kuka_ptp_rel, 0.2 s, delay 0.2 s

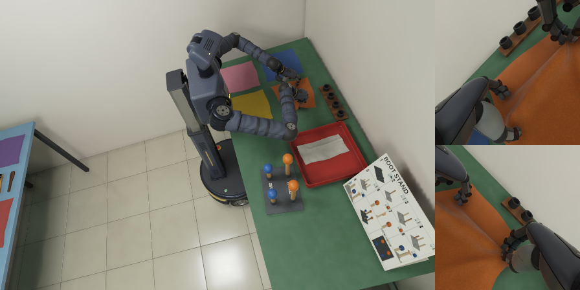R joints 69 21 -93 100 33 -72 76, 530 13 47, -1 0 -100, 98 22 -1, 0, tips 18 48 121, 23 61 125, 7 55 125, -10 43 56, -22 42 51. L joints 48 50 -72 109 30 -60 57, 527 188 15, 0 0 -100, -99 16 0, 62, tips 15 -8 124, 24 -84 125, 6 -85 125, -10 -40 66, -21 -39 60. Torso joints 697. Base. Camera 155 -1064 1489, -10 53 -84, 97 -15 -21

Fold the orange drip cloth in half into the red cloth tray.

R: PTP_REL {A1 0.01, A2 0.01, A3 0.00, A4 0.08, A5 -0.03, A6 -0.06, A7 0.05}
L: PTP_REL {A1 0.00, A2 0.11, A3 0.03, A4 0.13, A5 0.02, A6 -0.01, A7 0.01}
L: GRIP(39.6)
L: SET_thumb({thumb_x 0.0, thumb_y -1.0, thumb_z -0.4})
L: SET_index({index_x 0.0, index_y 2.4, index_z 0.0})
L: SET_middle({middle_x -0.1, middle_y 0.9, middle_z -0.3})
